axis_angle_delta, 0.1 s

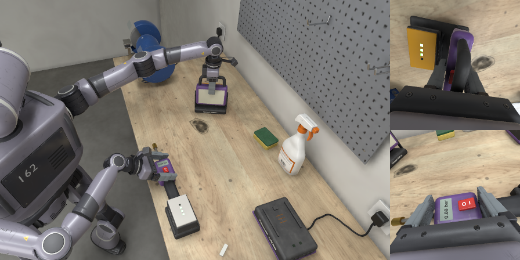R 426 262 62, 59 63 -50, 73 -68 0, 89. L 423 678 135, 0 0 -100, 34 -94 0, 38. Camera 774 -260 920, -29 62 -73, 90 43 1

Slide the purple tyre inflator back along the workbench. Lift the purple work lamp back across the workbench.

right position: 0.0 -0.1 0.1; rotation: 0.69 0.71 -0.12 0.7; gripper: 9.4
left position: -0.1 0.0 -0.2; rotation: -0.80 -0.56 -0.22 0.3; gripper: 7.0
